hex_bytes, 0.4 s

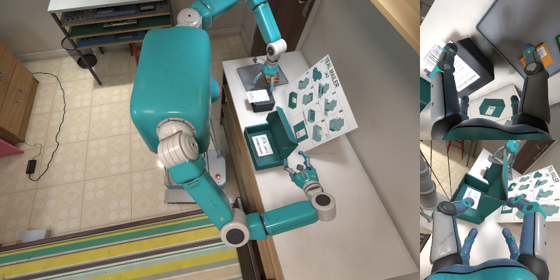R 332 797 308, -8 47 88, 97 22 -3, 74, tips 0 -44 123, 44 0 123, 0 44 123, -44 0 123. L 299 903 830, -1 100 -1, -26 1 97, 126, tips 0 73 123, 73 0 123, 0 -73 123, -72 0 123. Base. Camera 1014, -1 89 46, 100 1 0

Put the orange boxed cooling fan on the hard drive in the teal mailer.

80080080080080080068F8008008008008008008008008008008008004FDB0590B7F7805B06000800800800800800800800800800800800800800800800
